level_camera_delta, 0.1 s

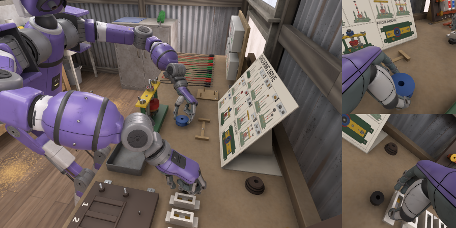R 33 472 325, 0 100 0, 98 0 -18, 41, tips 15 19 124, 24 75 126, 6 75 125, -10 40 66. L 49 502 675, -29 82 -49, -86 -1 50, 32, tips 15 -15 124, 16 -78 125, 7 -45 64, -10 -42 56. Base. Camera 529, 0 58 82, 100 0 0

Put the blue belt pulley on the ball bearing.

R500500500500500500501t500500501i500500500m500500501r500500500 L497462501500500500485t502480496i502521496m500500500r500500500 B500500500
